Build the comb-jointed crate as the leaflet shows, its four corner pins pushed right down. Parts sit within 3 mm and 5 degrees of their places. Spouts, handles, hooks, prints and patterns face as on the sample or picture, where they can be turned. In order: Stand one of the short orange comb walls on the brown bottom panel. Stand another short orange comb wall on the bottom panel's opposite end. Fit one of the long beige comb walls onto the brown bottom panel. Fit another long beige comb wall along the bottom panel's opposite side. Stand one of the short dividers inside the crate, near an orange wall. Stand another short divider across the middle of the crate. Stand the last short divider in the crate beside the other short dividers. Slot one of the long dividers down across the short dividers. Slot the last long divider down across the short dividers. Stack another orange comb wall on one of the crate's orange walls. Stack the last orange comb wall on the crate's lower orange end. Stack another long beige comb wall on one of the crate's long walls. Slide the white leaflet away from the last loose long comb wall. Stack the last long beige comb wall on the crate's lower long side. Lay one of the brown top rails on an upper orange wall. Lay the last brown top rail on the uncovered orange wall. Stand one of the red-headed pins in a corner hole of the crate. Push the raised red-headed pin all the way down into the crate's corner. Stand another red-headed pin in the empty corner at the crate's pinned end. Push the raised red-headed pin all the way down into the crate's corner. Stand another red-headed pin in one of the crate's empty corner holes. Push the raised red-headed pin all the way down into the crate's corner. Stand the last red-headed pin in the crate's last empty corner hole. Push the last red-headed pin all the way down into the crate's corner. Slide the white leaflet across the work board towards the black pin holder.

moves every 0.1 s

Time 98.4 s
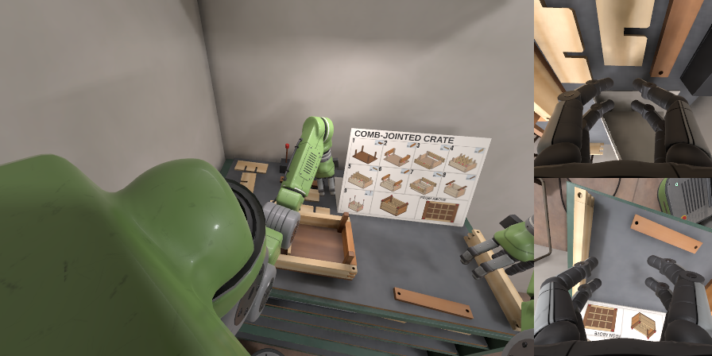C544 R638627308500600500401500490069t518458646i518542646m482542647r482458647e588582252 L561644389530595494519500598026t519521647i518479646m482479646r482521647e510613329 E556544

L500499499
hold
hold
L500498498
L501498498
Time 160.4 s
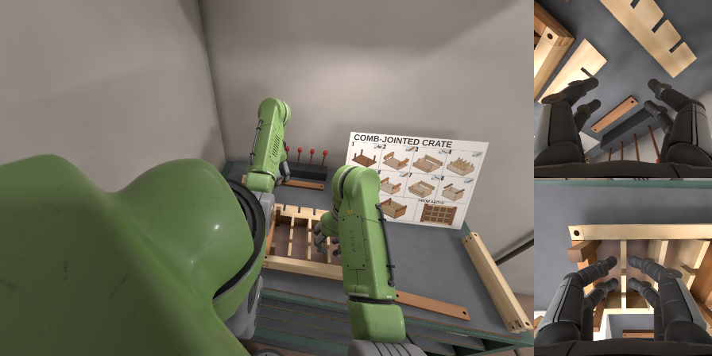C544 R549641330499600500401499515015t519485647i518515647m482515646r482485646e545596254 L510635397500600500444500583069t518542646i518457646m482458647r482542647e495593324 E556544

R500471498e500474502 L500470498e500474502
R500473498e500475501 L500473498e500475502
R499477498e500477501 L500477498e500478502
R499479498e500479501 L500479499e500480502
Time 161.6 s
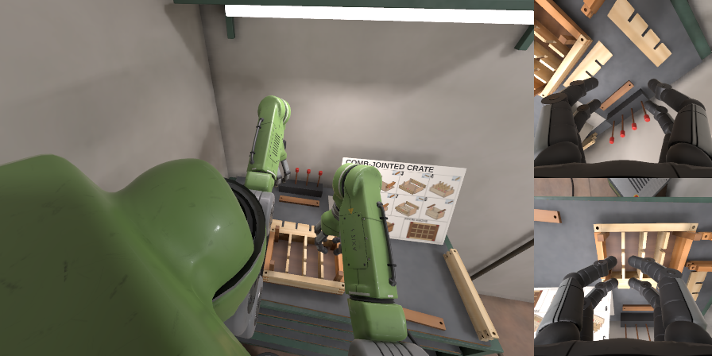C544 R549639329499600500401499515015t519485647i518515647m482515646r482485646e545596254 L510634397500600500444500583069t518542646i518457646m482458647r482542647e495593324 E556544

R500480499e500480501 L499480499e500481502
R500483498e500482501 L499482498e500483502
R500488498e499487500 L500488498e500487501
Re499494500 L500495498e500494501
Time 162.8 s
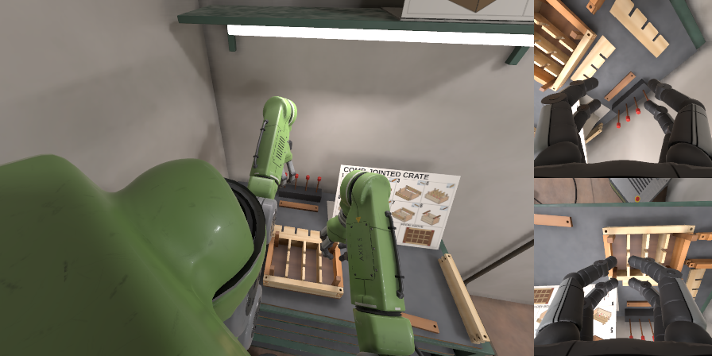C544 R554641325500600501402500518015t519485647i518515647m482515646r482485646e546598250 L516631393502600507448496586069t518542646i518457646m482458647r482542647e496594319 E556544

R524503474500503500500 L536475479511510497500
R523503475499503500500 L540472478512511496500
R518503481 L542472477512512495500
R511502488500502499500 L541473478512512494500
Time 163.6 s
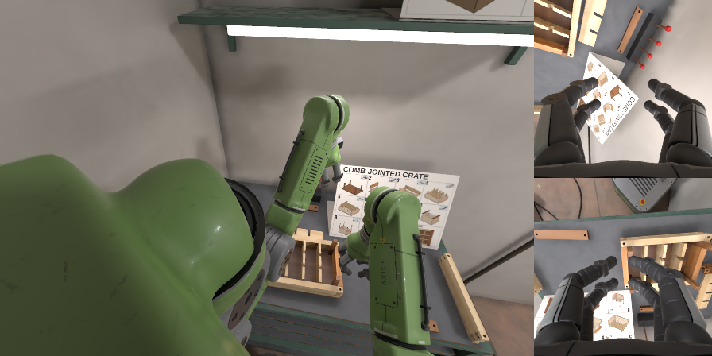C544 R564643316501600501402500522015t519485647i518515647m482515646r482485646e549601242 L551608377524590537475469592069t518542646i518457646m482458647r482542647e503603306 E556544

L538474479510511492500
L531479482508509493500
L523484487506506495500
L514490492504504497500
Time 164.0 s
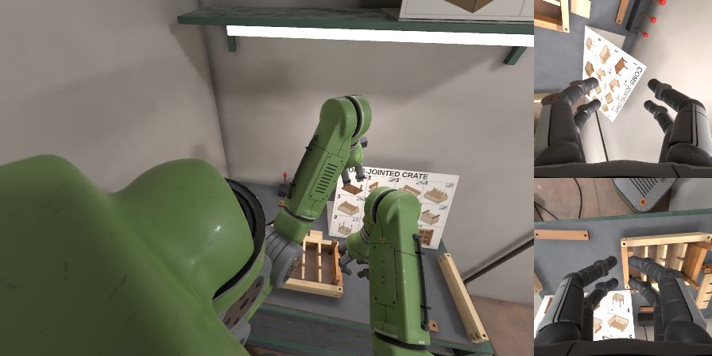C544 R564643316501600501402500522015t519485647i518515647m482515646r482485646e549601242 L563600371536583543483461590069t518542646i518457646m482458647r482542647e507605305 E556544

L506494496
L501497498500501499500
hold
Le505509506
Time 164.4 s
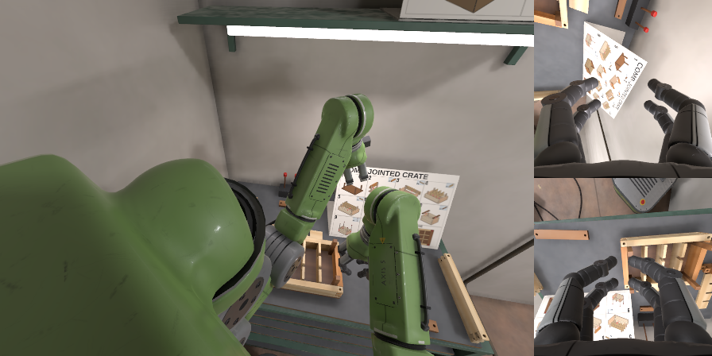C544 R564643316501600501402500522015t519485647i518515647m482515646r482485646e549601242 L565599371538582543484460590069t518542646i518457646m482458647r482542647e508605305 E556544

Le505509506
L500499498
B500500501
B501499509
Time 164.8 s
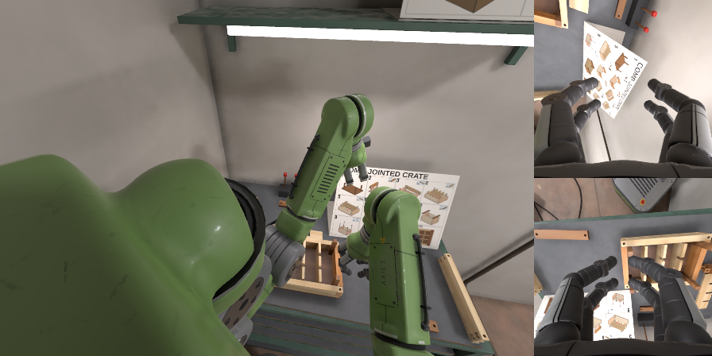C544 R564643316501600501402500522015t519485647i518515647m482515646r482485646e549601242 L565599371538582543484460590069t518542646i518457646m482458647r482542647e508606305 E556544

Le503505503 B503496524
B505493541
B507491554
B508489564
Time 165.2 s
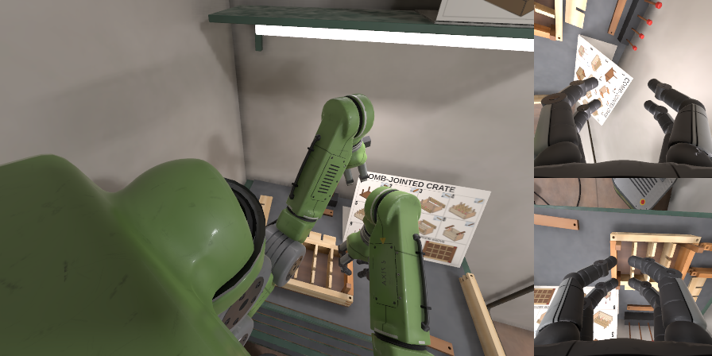C544 R564643316501600501402500522015t519485647i518515647m482515646r482485646e549602241 L565599371538582543484460590069t518542646i518457646m482458647r482542647e510606306 E556544

B508489569
B508489570
B508490564
B507491556
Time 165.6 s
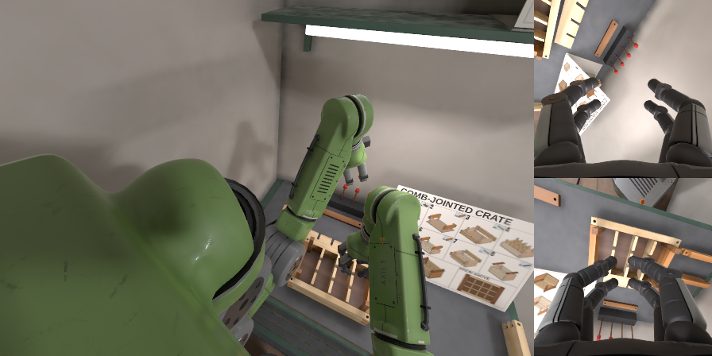C544 R563643316501600501402500522015t519485647i518515647m482515646r482485646e549601242 L564599371538582543484460590069t518542646i518457646m482458647r482542647e508606306 E556544

B505493542
B503496526
B501498512
B500497513
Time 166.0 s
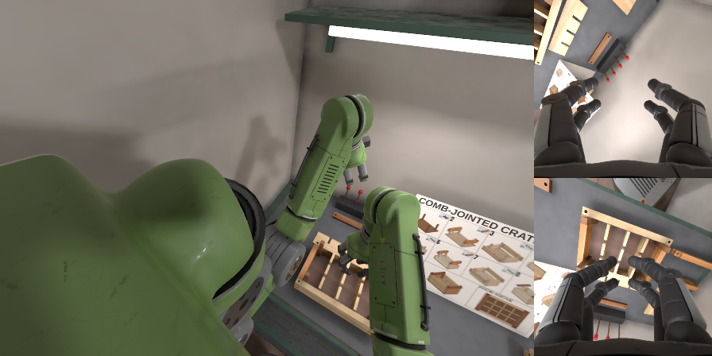C544 R563643316501600500402500522015t519485647i518515647m482515646r482485646e549601242 L564599371538582543484460590069t518542646i518457646m482458647r482542647e508606306 E556544

B501494526
B502491543
B503489557
B503487566
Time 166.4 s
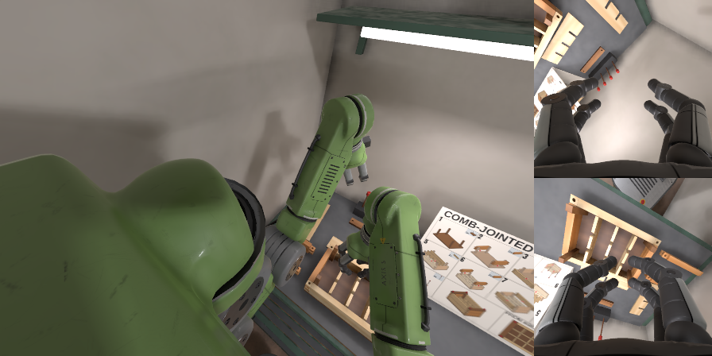C544 R564643316501600501402500522015t519485647i518515647m482515646r482485646e549601242 L565599370538582543484460590069t518542646i518457646m482458647r482542647e509606306 E556544

B504486570
B504486569
B503488562
B502490552
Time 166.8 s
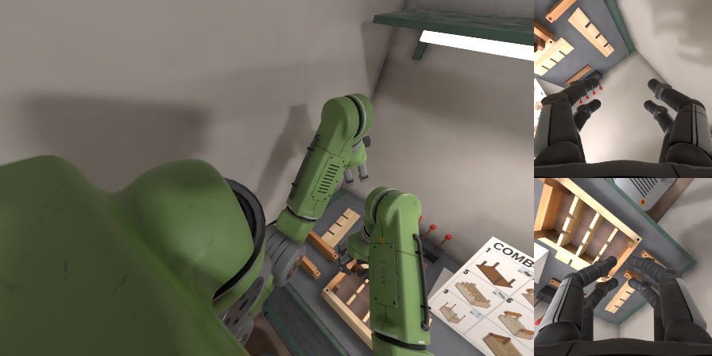C544 R563643316501600501402500522015t519485647i518515647m482515646r482485646e549601242 L564599371538582543484460590069t518542646i518457646m482458647r482542647e510606306 E556544

B502493538
B501496522
hold
hold
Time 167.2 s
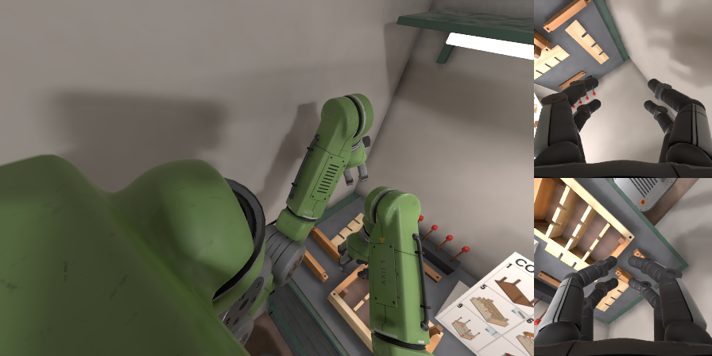C544 R564643316501600500402500522015t519485647i518515647m482515646r482485646e549601242 L564599371538582543484460590069t518542646i518457646m482458647r482542647e508606306 E556544

hold
hold
E498501
E483503
E456507
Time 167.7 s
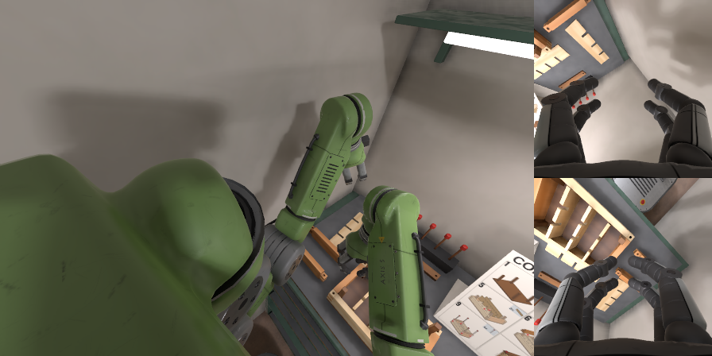C544 R562643317501600501402500521015t519485647i518515647m482515646r482485646e549601243 L562599372537582543482460590069t518542646i518457646m482458647r482542647e508606306 E555544

E422513
E390518
E366522
E355523
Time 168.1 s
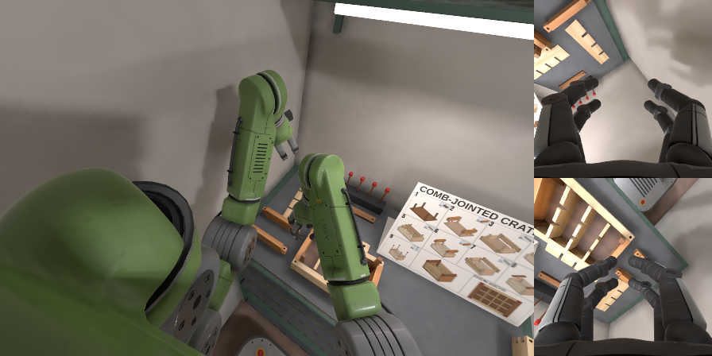C548 R525642334500600501402500481015t519485647i518515647m482515646r482485646e541600261 L504598384517582554449460576069t518542646i518457646m482458647r482542647e479605303 E533548

E357523
E373521
E401516
E437510
